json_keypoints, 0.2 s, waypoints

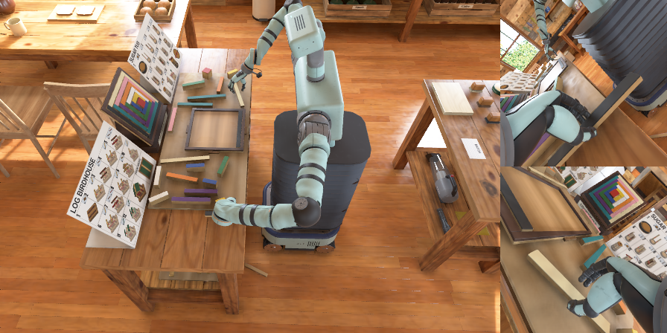R 372 -336 843, 0 1 -100, 96 29 0, 34, tips 12 16 104, 18 62 105, 4 63 105. L 357 387 839, 0 0 -100, -1 100 0, 14, tips 13 -26 104, 19 -53 106, 4 -53 105. Base. Camera 257 1056 2048, 2 -60 -80, -100 -3 -1
{"right": {"points": [372.7, -336.9, 963.0, 346.3, -343.7, 843.0, 398.1, -328.2, 842.9], "thumb": [12.5, 16.2, 104.1], "index": [17.7, 62.5, 105.3], "middle": [3.6, 63.2, 104.8]}, "left": {"points": [357.0, 386.5, 958.6, 356.9, 404.0, 838.7, 357.2, 369.7, 838.6], "thumb": [13.3, -26.0, 104.4], "index": [18.5, -52.7, 105.5], "middle": [3.9, -53.1, 105.4]}, "base": [0.0, 0.0, 0.000]}

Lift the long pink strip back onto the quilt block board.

{"right": {"points": [372.5, -335.2, 955.7, 349.8, -341.9, 835.7, 395.2, -328.3, 835.7], "thumb": [12.5, 20.2, 104.1], "index": [17.7, 57.5, 105.3], "middle": [3.6, 59.2, 104.8]}, "left": {"points": [357.3, 386.0, 953.2, 357.2, 396.3, 833.2, 357.4, 376.3, 833.1], "thumb": [15.7, -43.1, 98.3], "index": [17.5, -40.4, 101.4], "middle": [3.4, -46.6, 103.2]}}
